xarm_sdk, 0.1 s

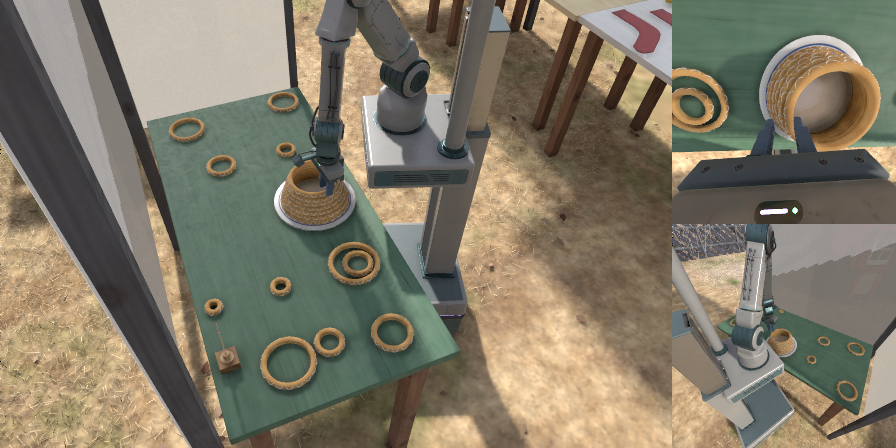R 292 214 135, 4 -8 -100, 46 -88 9, 27. Base. Camera 293 1309 1207, -2 -66 -75, -100 3 0
arm.set_servo_cartesian([291.6, 214.2, 134.6, 175.0, 0.0, 27.4])
arm.set_gripper_position(211)
base.move(0.0, 0.0, 0.0)

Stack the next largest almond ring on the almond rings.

arm.set_servo_cartesian([276.3, 258.3, 135.6, 177.9, 0.1, 27.4])
